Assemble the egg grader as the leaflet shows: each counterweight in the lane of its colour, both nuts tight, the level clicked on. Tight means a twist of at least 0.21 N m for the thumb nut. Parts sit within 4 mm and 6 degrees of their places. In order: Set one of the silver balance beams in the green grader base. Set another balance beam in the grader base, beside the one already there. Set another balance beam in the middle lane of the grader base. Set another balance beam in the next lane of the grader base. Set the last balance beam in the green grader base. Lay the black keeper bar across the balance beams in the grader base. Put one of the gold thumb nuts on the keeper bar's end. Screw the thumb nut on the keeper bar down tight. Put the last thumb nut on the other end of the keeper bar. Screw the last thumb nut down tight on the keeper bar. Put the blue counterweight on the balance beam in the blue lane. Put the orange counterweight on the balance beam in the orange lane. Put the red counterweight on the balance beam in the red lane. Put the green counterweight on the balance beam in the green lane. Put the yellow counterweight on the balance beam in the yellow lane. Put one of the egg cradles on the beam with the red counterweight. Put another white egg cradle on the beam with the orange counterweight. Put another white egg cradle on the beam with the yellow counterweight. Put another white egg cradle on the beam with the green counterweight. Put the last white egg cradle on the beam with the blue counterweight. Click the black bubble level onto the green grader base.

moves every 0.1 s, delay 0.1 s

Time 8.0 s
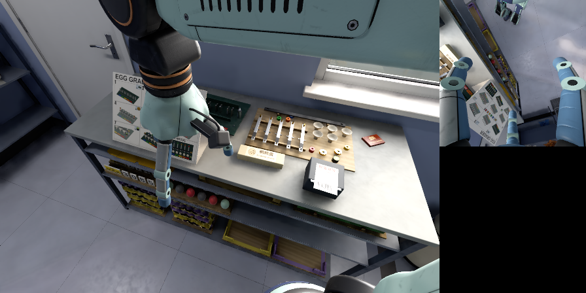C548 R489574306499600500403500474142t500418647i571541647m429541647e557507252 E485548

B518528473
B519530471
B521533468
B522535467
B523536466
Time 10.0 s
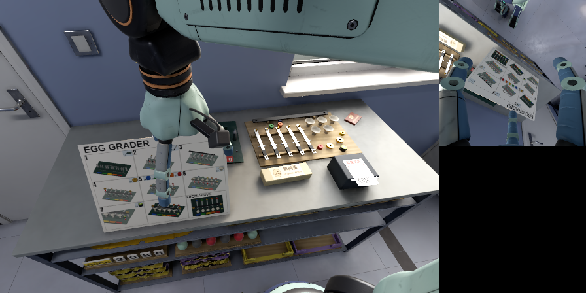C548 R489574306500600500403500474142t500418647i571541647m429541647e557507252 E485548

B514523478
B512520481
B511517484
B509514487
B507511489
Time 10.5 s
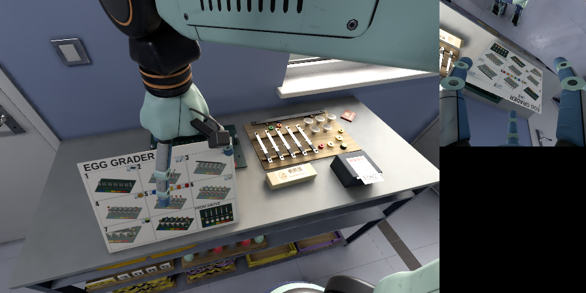C548 R489574306500600500403500474142t500418647i571541647m429541647e557507252 E485548

B504508492
B503505496
hold
hold
hold
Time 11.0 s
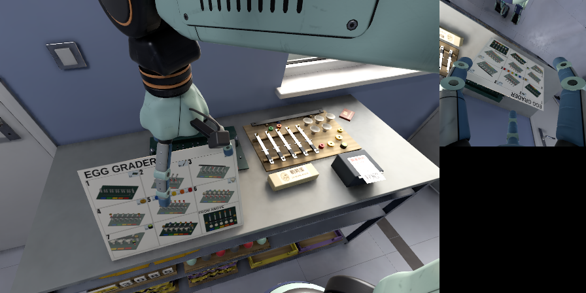C548 R489574306500600500403500474142t500418647i571541647m429541647e557507252 E485548

hold
hold
hold
hold
R507501506t500508500i493496500m507496500
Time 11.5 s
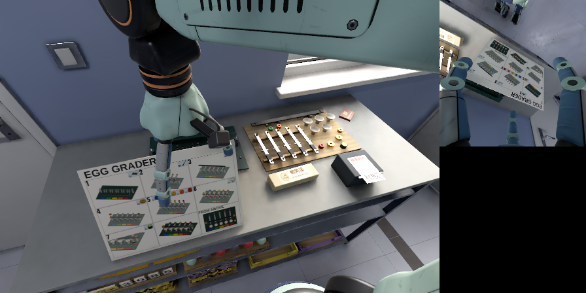C548 R489574306500600500403500474142t500418647i571541647m429541647e557507252 E485548

R514501514t500512500i490494500m510494500
R523502523t500511500i490494500m510495500
R531504531t500508499i491495499m509495499
R538508538t500506500i491495500m509495500
R543512543t500505500i490495500m509494500
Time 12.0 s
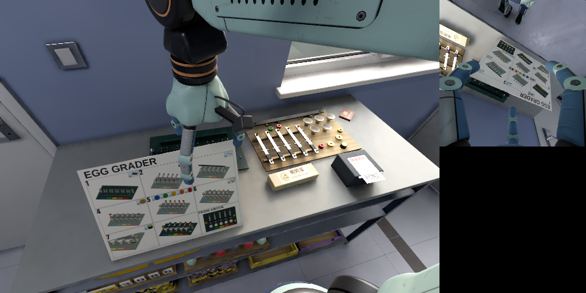C548 R499575316499600500404499474121t500431647i559534647m441534647e556507251 E485548

R545517545t500506500i490494500m510494500
R545522545t500507500i490494500m510494500
R543526543t500508500i490494500m510494500
R542528542t500508500i490494500m510494500
R543531543t500508500i490494500m510494500
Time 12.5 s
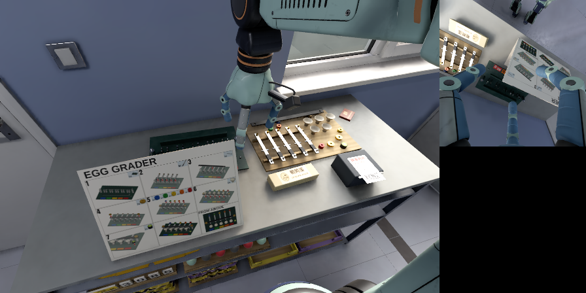C548 R522585339499600499404499474092t500441647i544526647m455526647e551508259 E485548

R542533542t500508500i490494500m510494500
R542534541t500509500i489494500m511494500
R541533541t500511500i489494500m511494500
R541533541t500512500i489494500m511494500
R541534542t500512500i495497500m505497500
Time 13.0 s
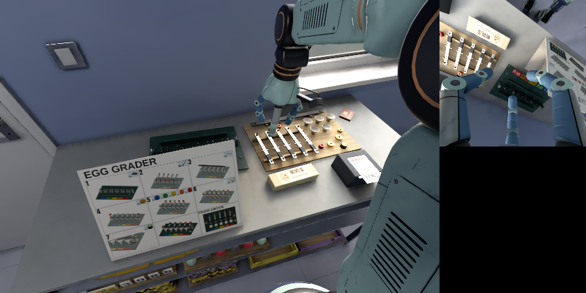C548 R544602362499600500404499474059t500455647i529517647m470517647e551513280 E485548

R541534542t500512500i495497500m505497500
R541534541t500513500
R541534541t500504499i493496498m508496498
R541534542t500513495i481489491m520489491
R541534542t500504499i496497498m505497498
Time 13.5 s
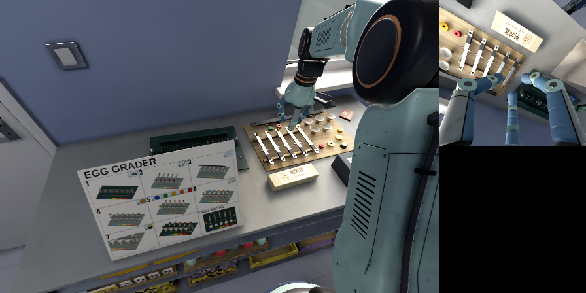C548 R566619384499600500404499474035t500473647i521512647m479512647e559526304 E485548

R541534542501499499500t500511497i491495496m509495496
R541535542t500497503i511506505m489506505
R540535541
R540536540
R537537538
